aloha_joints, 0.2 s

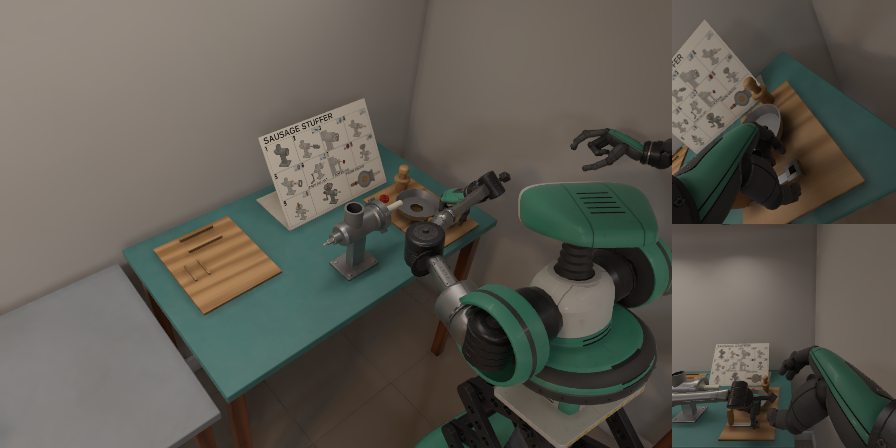R joints 148 126 -78 135 121 -63 34, 353 -325 359, 43 66 -61, 88 -16 45, 50, tips 15 14 125, 24 79 125, 6 79 125, -10 40 66, -22 39 60. L joints 101 -7 -87 70 -132 90 -94, 576 -156 45, -1 1 -100, -99 -16 1, 31, tips 15 -15 125, 15 -78 125, 6 -43 75, -10 -40 66, -22 -39 60. Torso joints 135. Base. Camera -236 807 1070, 62 -41 -67, -51 -86 4
[1.761, -0.129, -1.523, 1.229, -2.311, 1.566, -1.641, 0.32, 0.015, -0.015, 0.125, 0.015, -0.078, 0.125, 0.006, -0.043, 0.075, -0.010, -0.040, 0.066, -0.022, -0.039, 0.060, 2.583, 2.191, -1.361, 2.354, 2.115, -1.104, 0.590, 0.52, 0.015, 0.014, 0.125, 0.024, 0.079, 0.125, 0.006, 0.079, 0.125, -0.010, 0.040, 0.066, -0.022, 0.039, 0.060, 0.135, 0.000, 0.000, 0.000]

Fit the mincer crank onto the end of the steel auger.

[1.735, -0.129, -1.548, 1.229, -2.328, 1.543, -1.621, 0.32, 0.015, -0.015, 0.125, 0.015, -0.079, 0.125, 0.006, -0.043, 0.074, -0.010, -0.041, 0.066, -0.021, -0.039, 0.060, 2.583, 2.191, -1.360, 2.354, 2.115, -1.104, 0.591, 0.52, 0.015, 0.014, 0.125, 0.023, 0.079, 0.125, 0.006, 0.079, 0.125, -0.010, 0.040, 0.066, -0.021, 0.039, 0.060, 0.135, 0.000, 0.000, 0.000]
